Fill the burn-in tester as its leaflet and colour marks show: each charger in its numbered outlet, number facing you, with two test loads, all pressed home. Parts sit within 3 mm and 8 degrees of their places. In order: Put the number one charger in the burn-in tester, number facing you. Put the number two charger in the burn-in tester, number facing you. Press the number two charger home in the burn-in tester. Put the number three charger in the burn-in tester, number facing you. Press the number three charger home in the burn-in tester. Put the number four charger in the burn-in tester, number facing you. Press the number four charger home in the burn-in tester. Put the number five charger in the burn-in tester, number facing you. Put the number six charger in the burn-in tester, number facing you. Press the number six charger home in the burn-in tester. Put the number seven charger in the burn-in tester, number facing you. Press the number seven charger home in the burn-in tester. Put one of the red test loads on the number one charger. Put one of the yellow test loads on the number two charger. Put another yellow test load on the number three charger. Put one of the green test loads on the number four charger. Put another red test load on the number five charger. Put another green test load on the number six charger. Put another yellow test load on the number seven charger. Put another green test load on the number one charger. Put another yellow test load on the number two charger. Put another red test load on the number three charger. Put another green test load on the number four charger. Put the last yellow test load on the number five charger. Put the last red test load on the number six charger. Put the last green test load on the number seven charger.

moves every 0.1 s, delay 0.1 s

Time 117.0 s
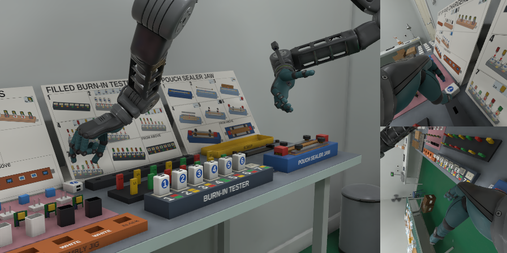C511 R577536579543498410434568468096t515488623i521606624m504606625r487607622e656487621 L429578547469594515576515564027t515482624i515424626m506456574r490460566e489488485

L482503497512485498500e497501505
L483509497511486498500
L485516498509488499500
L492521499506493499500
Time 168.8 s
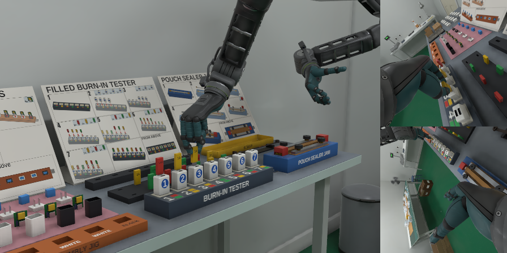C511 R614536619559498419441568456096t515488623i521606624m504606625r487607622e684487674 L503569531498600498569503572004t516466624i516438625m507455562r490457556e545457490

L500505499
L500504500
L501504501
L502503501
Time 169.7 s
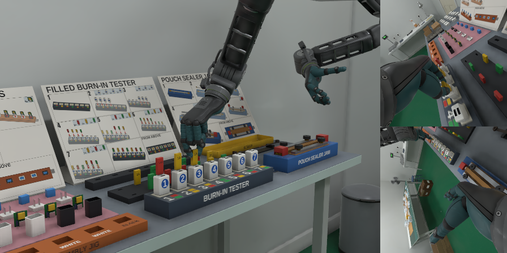C511 R614536619559498419441568456096t515488623i521606624m504606625r487607622e684487674 L503570531498600499570502571004t516466624i516438625m507455562r490457556e545457491

Lt500502500i500498500
Lt500504500i500496500
Lt500506500i500494500m500500502r500501502
Lt499507500i499494500m500502507r500502506
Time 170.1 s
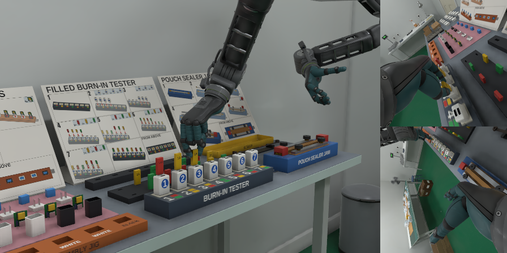C511 R614536619559498419441568456096t515488623i521606624m504606625r487607622e684487674 L503570531498600499570502571010t516470624i516434626m507455563r490457556e545457491

Lt499504500i499498500m500502508r500502508
Lm500501508r500502506
Lm500500503r500501504
L500498500m500500502r500500503
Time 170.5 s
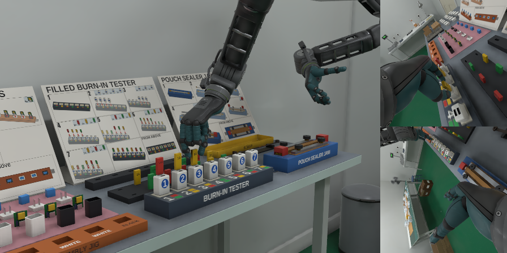C511 R614536619559498419441568456096t515488623i521606624m504606625r487607622e684487674 L503570531498600499570502571015t515474624i515431626m507457571r490460564e545457491

L500489500m500500502
L500480501500501501500
L498478510500504501500
L496484522499508501500m500499501
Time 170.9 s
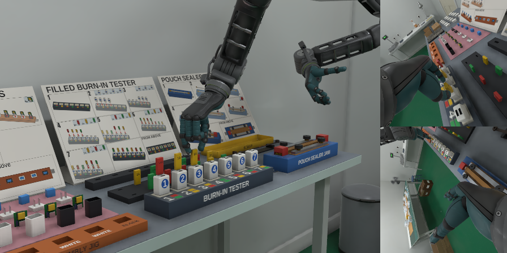C511 R614536619559498419441568456096t515488623i521606624m504606625r487607622e684487674 L503564532497600499572503570014t515474624i515432626m507457573r490459566e544453489

L494499536499510501500
L494513545499511502500
L493520549500507503500
L493521550500502503500e500551526
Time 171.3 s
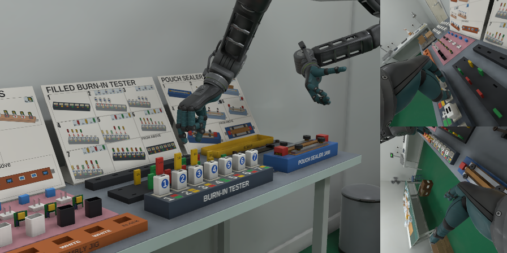C511 R614536619559498419441568456096t515488623i521606624m504606625r487607622e684487674 L501565546495600498580505560015t515474624i515432626m507456574r490459566e545467494

L492521550501496502500
L492520549502492500500
L493518545502489498500
L493516539502489496500
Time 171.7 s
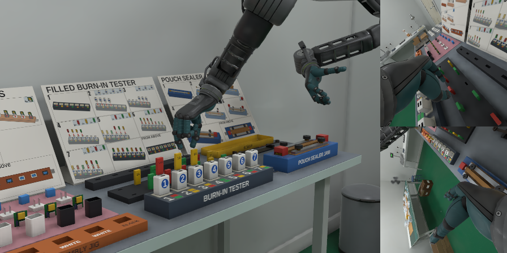C511 R614536619559498419441568456096t515488623i521606624m504606625r487607622e684487674 L497574567494600500576505565015t515474624i515432626m507456574r490459566e545487509

L494515529501492496500
L496513519500495497500
L499508508500497498500
hold
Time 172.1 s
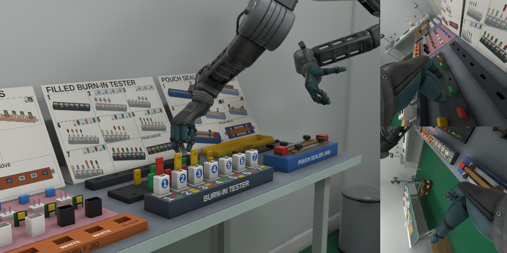C511 R614536619559498419441568456096t515488623i521606624m504606625r487607622e684487674 L495580578499600500568501573015t515474624i515432626m507456574r490459566e544495519

L500500499
hold
L500501500
L500507499500502500500
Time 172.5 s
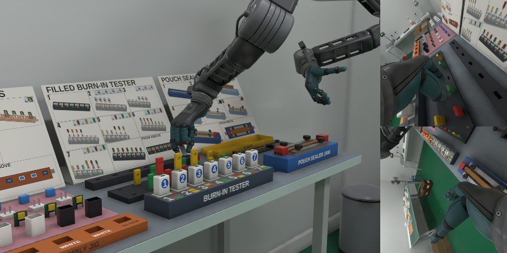C511 R614536619559498419441568456096t515488623i521606624m504606625r487607622e684487674 L495580578499600501568500573015t515474624i515432626m507456574r490459566e544495519

L500514499i500501500
L501517499500502500500t500495499i500506499r500500499e499503505
L500516501t500497500i500503500r500501500
L499509500t500494499i500506499r500500499
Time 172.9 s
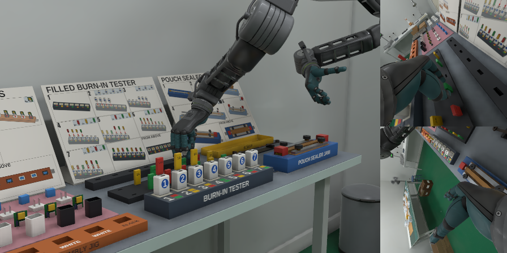C511 R614536619559498419441568456096t515488623i521606624m504606625r487607622e684487674 L495587578499600501570500572010t515471624i515435625m507456574r490460566e544496521

L500503500t500501500i500499500r500500501
Lt500501500i500499500
Lt500498501i500503501
Li500503500
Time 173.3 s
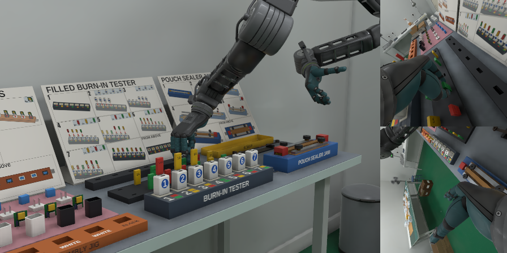C511 R614536619559498419441568456096t515488623i521606624m504606625r487607622e684487674 L495587578499600501570500572008t515470624i515437626m507456574r490460566e544496521

Lt500496500i500505500
Lt500499500
Lt500493498i501508498r500500499
Lt501488496i502513496m500500497r500500497
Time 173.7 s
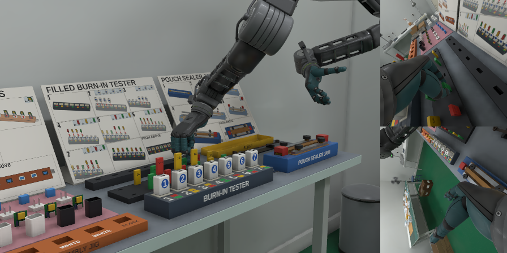C511 R614536619559498419441568456096t515488623i521606624m504606625r487607622e684487674 L495587578499600501570500572006t515469625i515439626m507456574r490460566e544496521

Lt502483494i503516494
Lm500500497r500500497
Li503516494m500500497r500500497
Lt501485495m500500497
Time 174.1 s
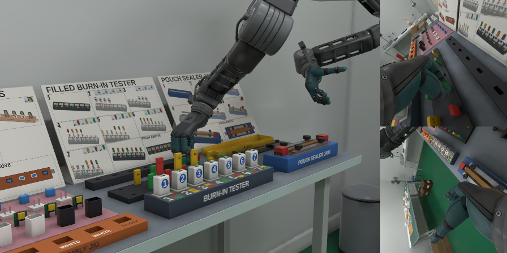C511 R614536619559498419441568456096t515488623i521606624m504606625r487607622e684487674 L495587578499600501570500572004t515467624i516440625m507456570r490460562e544496521

Lm500500497r500500497
hold
Lm500500497r500499497
L500494500
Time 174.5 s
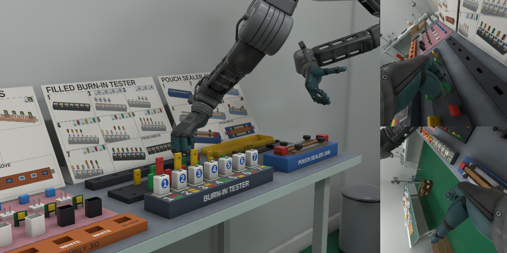C511 R614536619559498419441568456096t515488623i521606624m504606625r487607622e684487674 L495587578499600501570500572004t515467624i516440625m507456567r490459559e544496521

L500483500
L503473494501499500500t502484495m500500497r500499498
L508468483502498500500
L514469468503497500500
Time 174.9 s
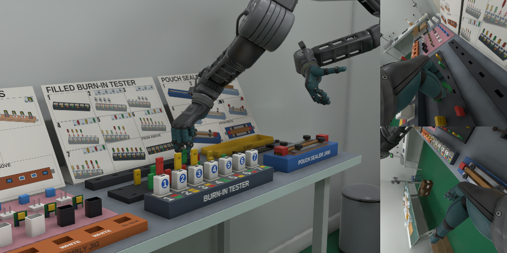C511 R614536619559498419441568456096t515488623i521606624m504606625r487607622e684487674 L497577575499600502569499573004t515467624i516440625m507456564r490458557e545492515

L519475457504497500500e505461457
L522481452e504454458
L523483451
L522483453499501500500
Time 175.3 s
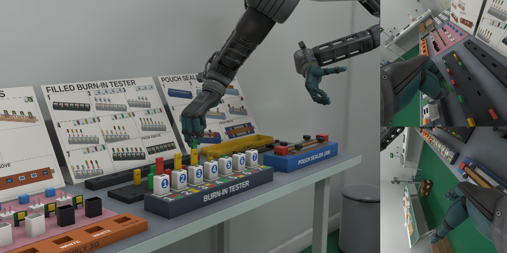C511 R614536619559498419441568456096t515488623i521606624m504606625r487607622e684487674 L505568556498600506567497574004t515467624i516440625m507456563r490458557e547474498

L520485456497503500500
L516491466496504499500
L510501478
L505506489499501499500
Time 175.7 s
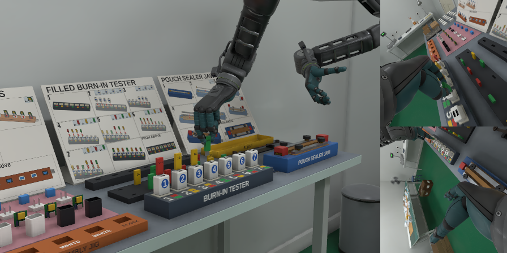C511 R614536619559498419441568456096t515488623i521606624m504606625r487607622e684487674 L512565542499600502570499572004t515467624i516440625m507456563r490458557e547459491

hold
L500501499499500500500
L500500500t503484495m500499499r500499499
hold
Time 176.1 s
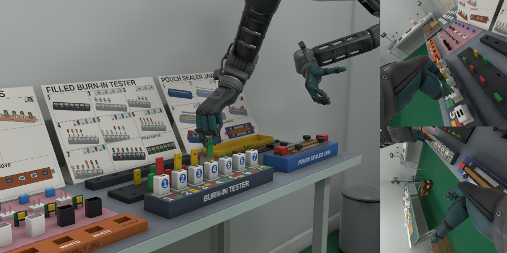C511 R614536619559498419441568456096t515488623i521606624m504606625r487607622e684487674 L513566541499600501570500571004t515467624i516440625m507456563r490458556e547460491

L500501500500499500500
L500503500499497500500
L500505500499497500500
L500504501
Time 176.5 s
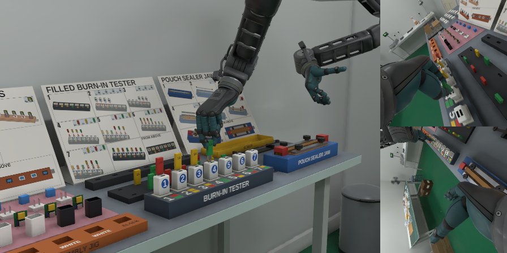C511 R614536619559498419441568456096t515488623i521606624m504606625r487607622e684487674 L513567541499600500568500573005t516467624i516440625m507455562r490457556e547462491

L499503500500499500500
L499503499
L500503500
hold
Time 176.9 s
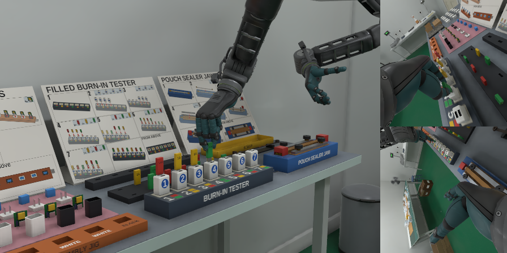C511 R614536619559498419441568456096t515488623i521606624m504606625r487607622e684487674 L513568540499600500567500574005t516467624i516440625m507455562r490457556e548463491

hold
hold
L500502499502501500500
L501504499503502501500
L501504499502502501500
